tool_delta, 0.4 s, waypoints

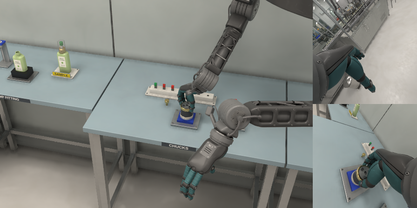R 129 1086 1389, -1 100 0, -50 0 87, 50, tips 12 12 124, 23 77 125, 4 79 125, -13 71 122. L 119 879 779, 0 100 0, 74 0 67, 96, tips 15 12 123, 21 -106 124, 4 -106 125, -13 -107 122. Base. Camera 1171, 0 61 79, 100 0 0

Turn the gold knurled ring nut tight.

R498500499500500502517t501490500i499512500m500511500r500515500 L500501500 B500500500
